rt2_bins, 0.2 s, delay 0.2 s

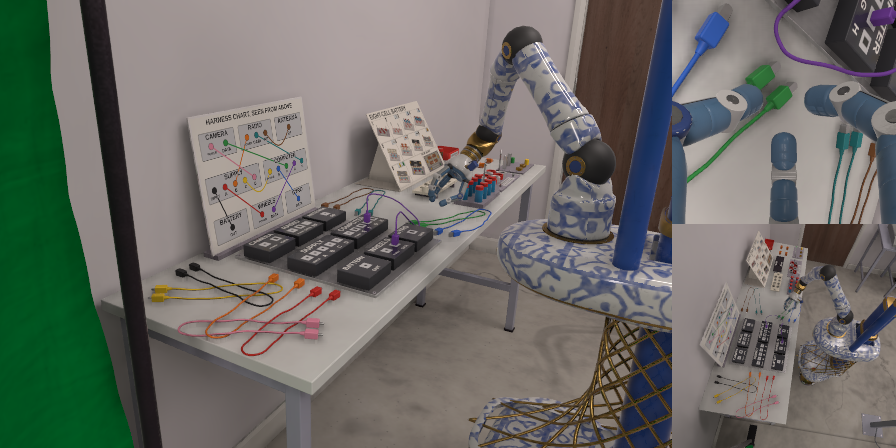R 466 -112 889, 36 63 -69, 91 -6 41, 31, tips 0 -24 147, 20 12 146, -20 12 146. Base. Camera -103 1365 1375, 49 -80 -34, -85 -53 0

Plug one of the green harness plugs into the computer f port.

0 128 129 123 129 129 127 200 128 128 128 128 128 128 128 128 128 128 128 128
